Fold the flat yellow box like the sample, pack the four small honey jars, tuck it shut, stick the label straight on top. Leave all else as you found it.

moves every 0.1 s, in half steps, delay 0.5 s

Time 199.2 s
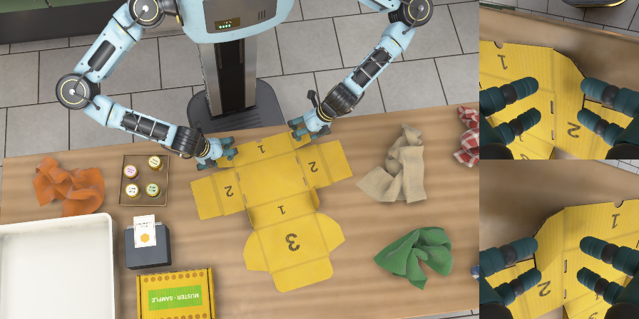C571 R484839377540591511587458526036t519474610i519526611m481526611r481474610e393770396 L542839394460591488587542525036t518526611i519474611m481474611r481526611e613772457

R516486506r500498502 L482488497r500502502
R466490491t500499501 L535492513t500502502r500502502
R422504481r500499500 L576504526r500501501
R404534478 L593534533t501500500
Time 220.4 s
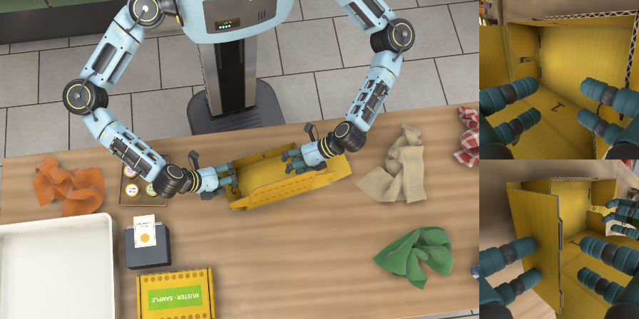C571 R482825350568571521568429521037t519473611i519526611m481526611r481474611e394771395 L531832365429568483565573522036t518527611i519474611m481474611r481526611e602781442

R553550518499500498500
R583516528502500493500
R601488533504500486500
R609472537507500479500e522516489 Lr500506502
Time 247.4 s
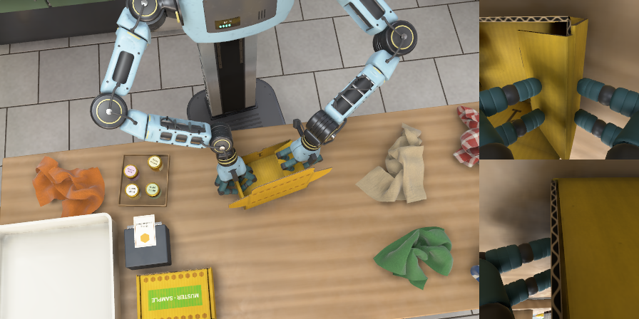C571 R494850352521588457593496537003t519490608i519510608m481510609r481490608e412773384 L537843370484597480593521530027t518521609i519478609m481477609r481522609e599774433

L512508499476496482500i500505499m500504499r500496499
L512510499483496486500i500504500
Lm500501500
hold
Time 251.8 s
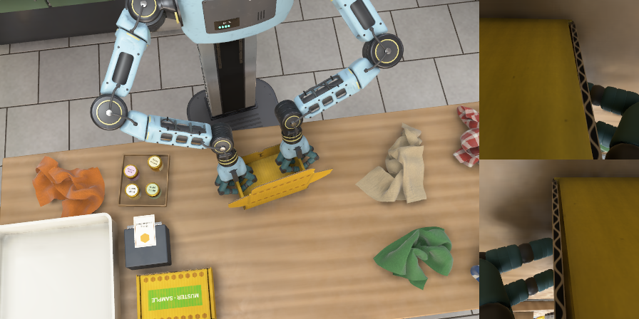C571 R495850352520588458593496536003t519490608i519510608m481510608r481490608e413773384 L541849369520588457593497536003t518512607i519493604m481493605r481512606e593778430

L505506503t500491493i500509493m500510491r500486489
L505508503t500493496i500505496m500507495r500490493
L505516503t500495497i500503498m500504497r500492495
L505524503t500496498i500501499m500503498r500494496
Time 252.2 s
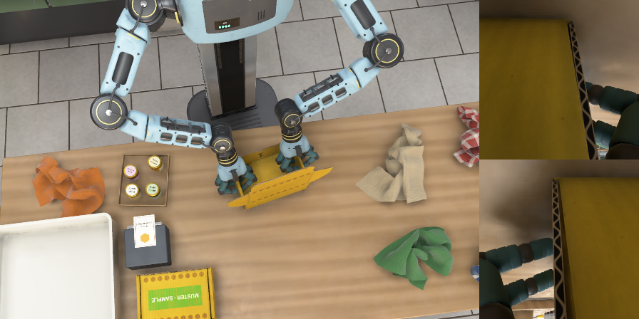C571 R495849353521588458593496537003t519490608i519510608m481509608r481490608e413773384 L541848369520587455593497535003t518512607i519493605m481493606r481512607e593778430

L505530503t500497498i500500499m500502498r500495497
L507536502i500499500m500501499r500496497
L507536502t500498499i500499501m500500499r500497498
L507536502i500499501m500499500
Li500499501r500497499
Li500499501r500497499
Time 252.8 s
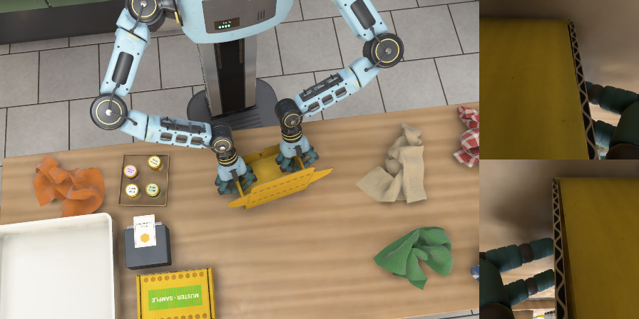C571 R494849353521588458593496536003t519490608i519510608m481509608r481490608e413772384 L541849369520587455594497535004t518513608i519492605m481492606r481512608e593778430

Lt500498500i500499501m500500501
Li500499501r500498500
Rt500507495i500489491m500490493r500510493 Lt500499500
R503504497498500501500t500502498i500496497m500497498r500504498 L509526502r500499500
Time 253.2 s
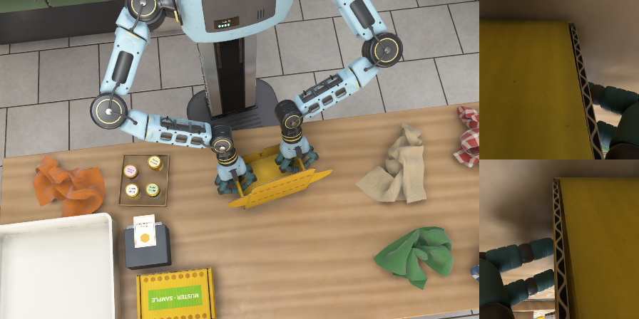C571 R494849353520589458593496536003t519490608i519510608m481509608r481490608e413772384 L541850369519588457594497535006t518513608i519491606m481491606r481513607e593778430

R504506499497502503500t500499500i500501500m500501500r500499500 L509522502t500501499i500499499m500499499r500501499
R504508499t500497500i500503500m500503500r500497500 Lt500503499i500497499m500497499r500503499
R502510499t500495500i500505500m500505500r500495500 L509526502t500504500i500496500m500495500r500504500
R502510499t500492500i500508500m500508500r500491500 Lt500503500m500496500r500503500
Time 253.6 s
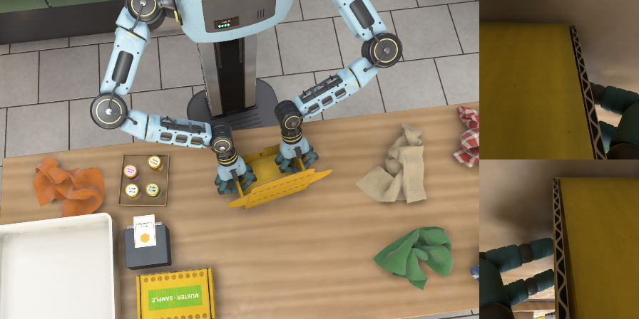C571 R494849353520589458593496536003t519490608i519510608m481509608r481490608e413773384 L541850369519588457594497535008t518514608i519490607m481491607r481514608e593778430

R502506499i500508500m500508500r500494500 L511522501
R502492499i500504500m500505500 L511506501
R502470499m500501500r500499500 L513484500i500499500e514488506
R504436499 L511448501
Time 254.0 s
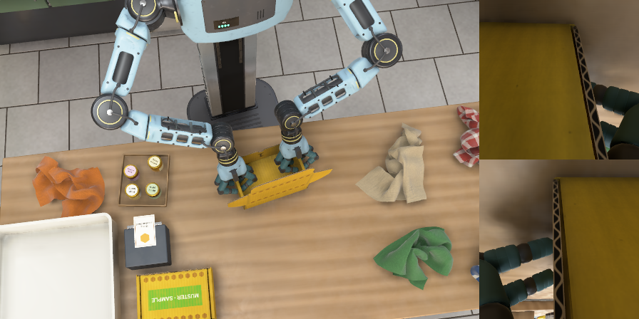C571 R494850353519589458593497536008t519488609i519513609m481512609r481488608e414773384 L540850369519588457594497535012t518517608i519488606m481489606r481516608e593778430

R503404503 L509412502t500499500
R495386506502500499500 L504386507495502504500i500497501m500497501r500499500
R483384507508498500500 L511380516502502508500t500500501m500496502r500500501
R456400505525498499500 L532394532516504518500i500497502
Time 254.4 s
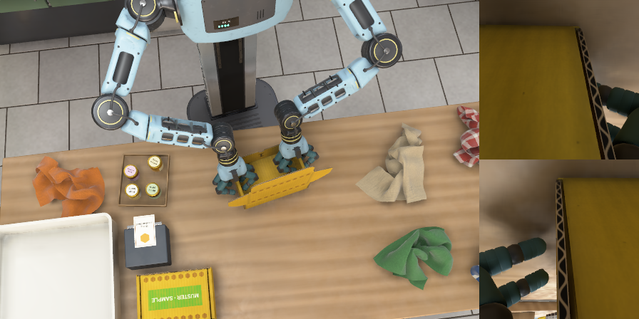C571 R494849353518589458594497535023t519481609i519520609m481520609r481481608e414772384 L540850369519588456594497535017t518519608i519486607m481486607r481519608e593778430

R428420504543496498500 L554412549530506531500
R408436506555494496500 L570428563539508541500i500498501m500498501
R398444507563492494500 L577434571543508548500
R392448508565492494500 L578438575544508550500
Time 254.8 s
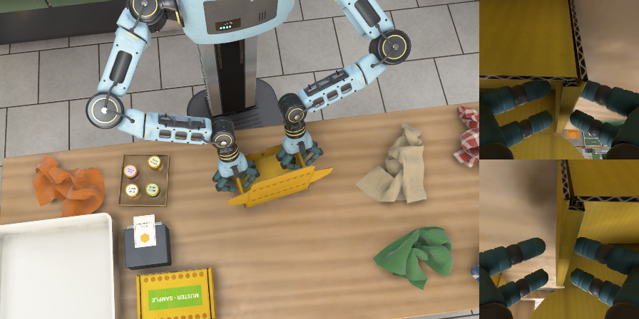C571 R494835352519589458593497535023t519481609i519520609m481519609r481481608e409766383 L542837369517586453594500534018t518518608i519484607m481485607r481519608e599771432

R396452507563494494500 L574442570541508548500
R425464507546496495500 L552456551531506537500
R457480504528496496500 L529474529
hold
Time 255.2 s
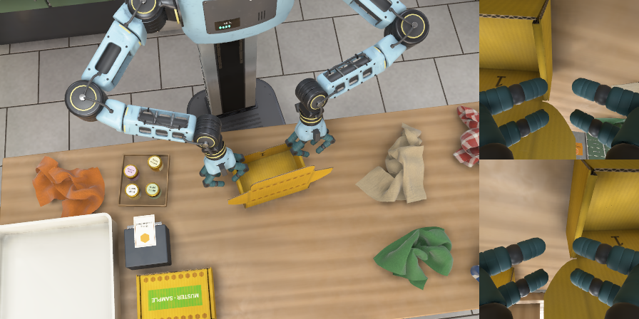C571 R483823353520596479593489536023t519481609i519520609m481519609r481481608e398758388 L550823377501594467594510532021t518519609i519482609m481482609r481519609e611763445

hold
hold
hold
hold
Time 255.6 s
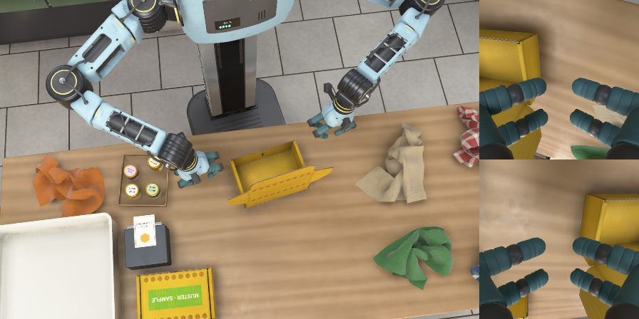C571 R468816355523597509591475533023t519481609i519520609m481519609r481481608e392755393 L560815388478597487592525532021t518519609i519481609m481481609r481519609e617758458

hold
hold
L501500504
hold
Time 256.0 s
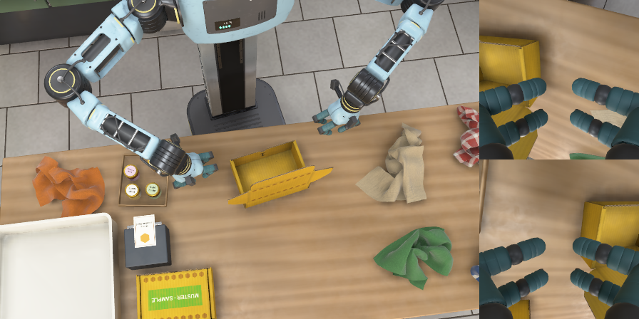C571 R467815355524596513591473533023t519481609i519520609m481519609r481481608e392755393 L561814389476596489591527532022t518519609i519481609m481481609r481519609e617758458

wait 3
Lt500502503i500498503m500498503r500502503
Lt500512513i500488513m500489513r500511513
Lt500527520i500471521m500471521r500529521
Lt500537518i500461519m500461519r500539519
Lt500534508i500466510m500465510r500535510
Lt500520502i500480503m500480503r500520503
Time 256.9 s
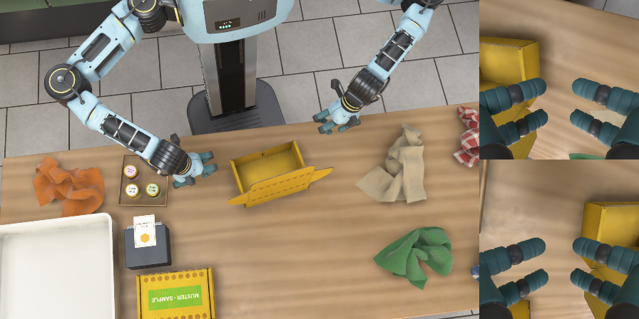C571 R467815355524596513591473533023t519481609i519520609m481519609r481481608e392755393 L561814389476596489591527532022t518519609i519481609m481481609r481519609e617758459

Lt500509500i500489500m500489500r500511500
Lt500503500
hold
Rt500499503i500501503m500502503r500498503
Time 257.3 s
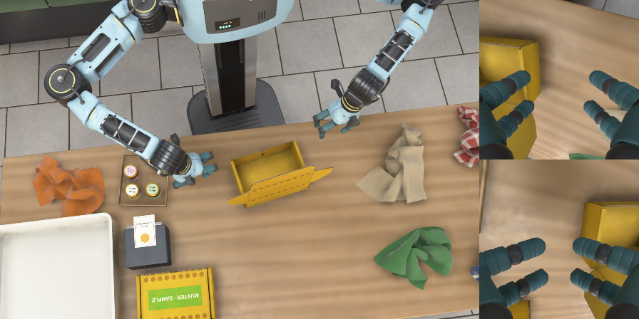C571 R467815355524596513591473533023t519481609i519520609m481519609r481481608e392755393 L561814389476596489591527532086t519552631i519450631m481450631r481550631e617758459

Rt500489513i500511513m500511513r500488513
Rt500474521i500528521m500529521r500471522
Rt500463518i500539519m500540519r500461519
Rt500466509i500535510m500535510r500466510
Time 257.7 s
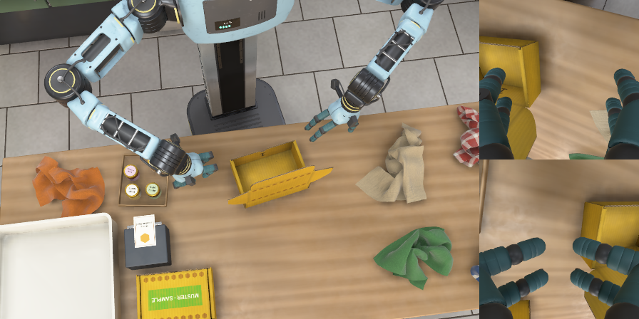C571 R467815355524596513591473533023t519481609i519520609m481519609r481481608e392755393 L561814389476596489591527532112t519566631i519434631m481434632r481566631e617758459

Ri500520503m500520503r500480503
Rt500491499i500511499m500510499r500489499
hold
Rr500497500
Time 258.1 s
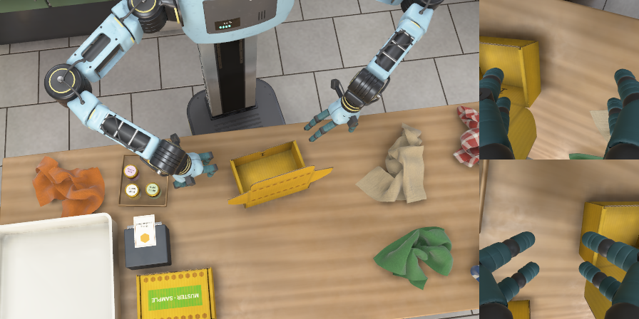C571 R467815355524596513591473533072t519455630i519543629m481543629r481457629e392755393 L561814389476596489591527532112t519566631i519434631m481434632r481566631e617758459

R479506512494502502500t500512500i500488500m500488500r500512500
R443522533483506507500i500488500m500488500
R411532553476508511500t500512500i500489500m500489500
R392534565475508514500t500511499i500490499m500490499r500510499
